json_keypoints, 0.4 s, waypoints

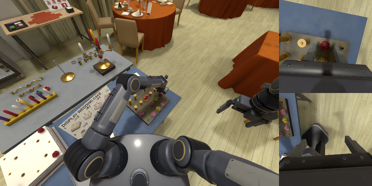R 198 -438 380, 0 0 -100, -57 -82 0, 110. L 562 -216 70, 26 -21 -94, -64 -77 0, 49. Base. Head -1 56. Camera 43 -5 829, 56 -1 -83, -3 -100 0
{"right": {"points": [198.5, -438.2, 500.5, 235.6, -384.8, 380.5, 161.4, -491.6, 380.5]}, "left": {"points": [531.4, -190.2, 182.8, 540.5, -242.2, 69.7, 584.4, -189.0, 69.8]}, "base": [0.0, 0.0, 0.000], "head": [-0.026, 0.977]}

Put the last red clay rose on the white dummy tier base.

{"right": {"points": [198.6, -437.9, 500.5, 235.7, -384.5, 380.5, 161.5, -491.3, 380.5]}, "left": {"points": [532.4, -191.9, 131.3, 542.1, -244.7, 18.6, 586.0, -191.4, 18.6]}, "base": [-0.1, -0.1, 0.000]}
